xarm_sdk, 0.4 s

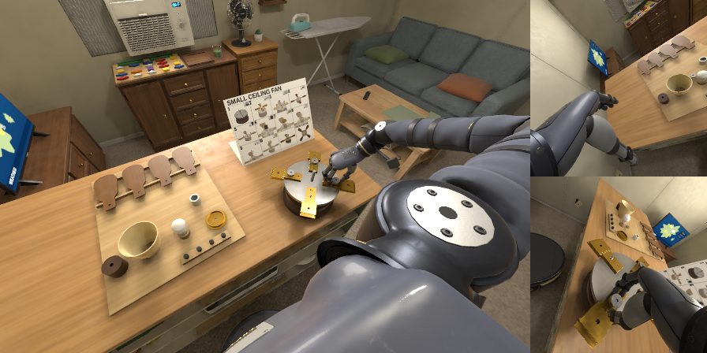R 297 -541 139, 0 0 -100, 56 83 0, 30, tips 14 23 124, 24 68 125, 6 69 125, -10 42 57, -22 41 52. L 380 331 432, 0 0 -100, -100 0 0, 96, tips 15 12 123, 21 -106 124, 4 -106 125, -13 -107 122, -28 -104 102. Base. Head -40 50. Camera 109 -49 715, 49 -41 -77, -64 -77 0
right.set_servo_cartesian([297.1, -540.9, 139.3, -180.0, 0.2, 145.9])
right.set_gripper_position(264)
right.move_thumb(14.3, 23.4, 123.9)
right.move_index(23.9, 67.9, 124.7)
right.move_middle(6.0, 68.6, 125.1)
right.move_ring(-9.9, 42.5, 56.8)
right.move_little(-21.5, 41.3, 51.7)
left.set_servo_cartesian([379.9, 331.5, 431.9, 180.0, 0.0, -90.0])
left.set_gripper_position(850)
left.move_thumb(15.0, 12.0, 123.1)
left.move_index(21.1, -105.7, 124.2)
left.move_middle(4.0, -106.2, 125.3)
left.move_ring(-12.5, -106.9, 121.5)
left.move_little(-28.1, -104.4, 102.2)
base.move(0.0, 0.0, 0.0)
head.move(-39.8, 50.4)

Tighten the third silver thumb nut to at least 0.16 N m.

right.set_servo_cartesian([297.2, -540.9, 139.3, -180.0, 0.3, 146.0])
right.set_gripper_position(315)
right.move_thumb(14.5, 21.1, 123.9)
right.move_index(23.9, 72.0, 124.7)
right.move_middle(6.0, 71.9, 125.1)
right.move_ring(-9.8, 40.6, 64.9)
right.move_little(-21.2, 39.3, 58.8)
